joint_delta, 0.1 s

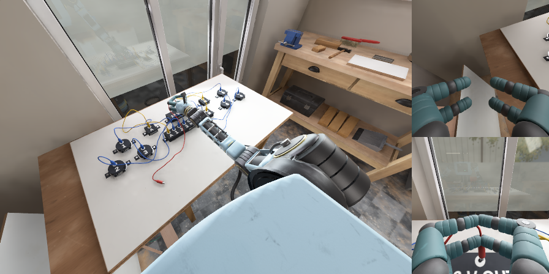R joints 18 18 -7 76 5 -6 105, 705 -319 119, 100 0 -5, 0 -100 0, 0, tips 19 -7 106, 19 2 107, -19 6 107, -19 -5 107. L joints -27 43 33 136 46 -65 86, 459 393 182, 78 0 -62, -18 -96 -23, 26, tips 19 21 109, 19 -21 109, -19 -21 109, -19 21 109. Torso joints 693. Base. Head -40 52. Camera 110 -48 586, 47 -39 -79, -64 -77 0

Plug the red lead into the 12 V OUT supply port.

R502497500497498500498500t500511492i500484484m500484484r500516485 L500500500499500500500501t500500500i500501500m500500500r500499500
